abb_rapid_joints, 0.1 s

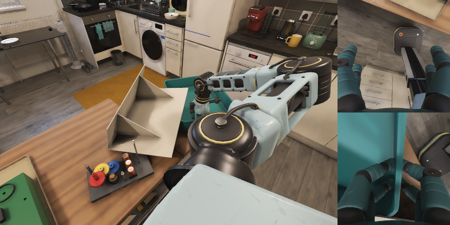R joints 78 124 -108 103 -90 62 27, 178 -607 60, 0 0 -100, -65 76 0, 0, tips 19 -2 130, 19 10 130, -19 9 130, -19 -3 129. L joints 126 68 -95 129 -61 103 -26, 329 226 344, 0 0 -100, 0 -100 0, 112, tips 19 66 131, 19 -66 131, -19 -66 131, -19 66 131. Torso joints 798. Base. Head -65 44. Camera 86 -76 622, 30 -65 -70, -91 -42 0
T_ROB_R: MoveAbsJ [78.3,124.1,-107.7,103.0,-89.5,61.9,27.1], vmax, fine, tool0;
T_ROB_R: g_MoveTo 0.0;
T_ROB_R: Set_thumb [18.8,-2.0,129.5];
T_ROB_R: Set_index [18.6,10.2,129.8];
T_ROB_R: Set_middle [-18.6,9.2,130.1];
T_ROB_R: Set_ring [-18.6,-3.0,129.0];
T_ROB_L: MoveAbsJ [125.9,67.8,-94.6,128.8,-61.0,103.4,-26.1], vmax, fine, tool0;
T_ROB_L: g_MoveTo 111.7;
T_ROB_L: Set_thumb [18.6,66.1,131.0];
T_ROB_L: Set_index [18.6,-66.1,131.0];
T_ROB_L: Set_middle [-18.6,-66.1,131.0];
T_ROB_L: Set_ring [-18.6,66.1,131.0];
Set_torso [798.3];
Set_base [0.0,0.0,0.0];
Set_head [-65.0,44.1];

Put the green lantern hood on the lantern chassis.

T_ROB_R: MoveAbsJ [78.0,123.3,-107.4,103.9,-90.1,61.9,28.7], vmax, fine, tool0;
T_ROB_R: Set_thumb [18.7,23.8,110.5];
T_ROB_R: Set_index [18.6,-28.2,100.2];
T_ROB_R: Set_middle [-18.6,-29.3,99.6];
T_ROB_R: Set_ring [-18.6,31.4,99.5];
T_ROB_L: MoveAbsJ [125.9,67.9,-94.7,128.8,-61.1,103.4,-26.1], vmax, fine, tool0;
Set_base [-0.1,0.2,0.0];
